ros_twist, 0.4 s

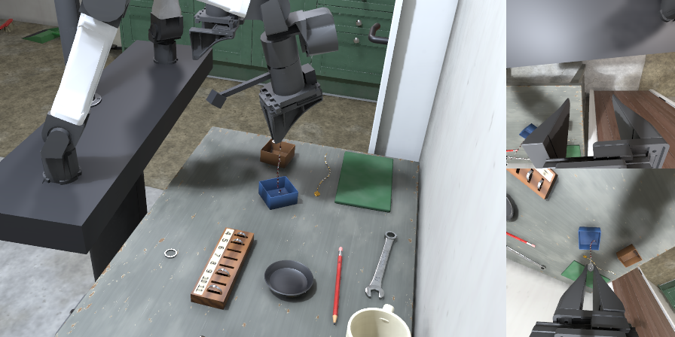R 451 -205 146, 23 17 -96, -51 86 3, 11. L 219 100 180, -1 0 -100, 0 100 0, 75. Camera 555 -1053 631, -14 82 -55, 98 19 3

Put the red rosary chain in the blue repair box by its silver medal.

right_twist: {linear: {x: 0.022, y: 0.005, z: -0.152}, angular: {x: 0.02, y: -0.09, z: 0.00}}
right_gripper: {position: 0.008}
left_twist: {linear: {x: 0.000, y: 0.000, z: 0.000}, angular: {x: 0.00, y: 0.00, z: 0.00}}
left_gripper: {position: 0.075}
